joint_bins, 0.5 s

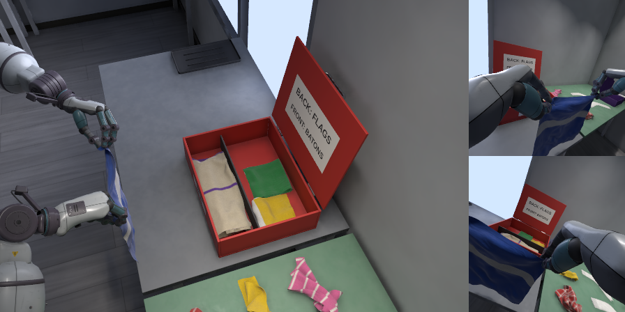R joints 93 50 -50 130 38 -85 65, 713 -131 322, 34 15 -93, 94 1 35, 0, tips 19 49 154, 31 63 155, 5 63 154. L joints 121 70 -94 118 94 -14 43, 715 136 323, 8 -79 -61, -93 17 -34, 0, tips 21 -52 151, 30 -69 154, 6 -70 152. Torso joints 406. Base. Camera 839 -744 1254, 20 59 -78, 95 -32 0

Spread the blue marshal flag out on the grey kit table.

128 128 128 128 128 128 128 0 128 128 128 128 128 128 128 128 128 128 128 128 128 127 128 129 0 128 128 128 128 128 128 128 128 128 128 127 172 128
